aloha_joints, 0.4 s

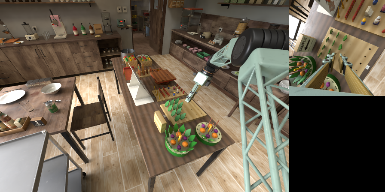R joints -19 61 62 18 72 -64, 872 399 126, -32 20 -92, 91 -22 -37, 17. Torso joints 153. Base. Camera 49 260 788, 62 45 -64, 59 -80 0
[-0.334, 1.057, 1.089, 0.319, 1.263, -1.117, 0.10, 0.153, 0.000, 0.000, 0.000]

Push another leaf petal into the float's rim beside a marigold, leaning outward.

[-0.329, 1.174, 0.890, 0.387, 1.398, -0.790, 0.10, 0.153, 0.000, 0.000, 0.000]
